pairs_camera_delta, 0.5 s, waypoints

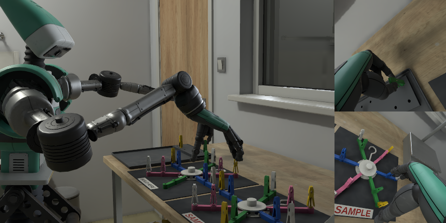R 127 120 1047, 2 99 13, 99 -3 15, 96, tips 15 -12 123, 21 106 124, 4 106 125, -13 107 122, -28 104 102. L 174 136 1786, 2 99 12, -92 7 -40, 1, tips 15 -34 124, 16 -56 125, 6 -44 66, -10 -40 59, -21 -40 53. Base. Camera 441, -2 -99 -13

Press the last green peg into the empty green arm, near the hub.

R: position x=+0 y=+0 z=+0 | L: position x=-4 y=-70 z=-15 rotation rx=+0.0 ry=+0.5 rz=+0.0 thumb thumb_x=+4 thumb_y=-29 thumb_z=-13 index index_x=+6 index_y=+29 index_z=-15 middle middle_x=+0 middle_y=-1 middle_z=-3 ring ring_x=-1 ring_y=-2 ring_z=-2 little little_x=+0 little_y=-2 little_z=-2 | base forward=+0 left=+0 turn_left=+0.0
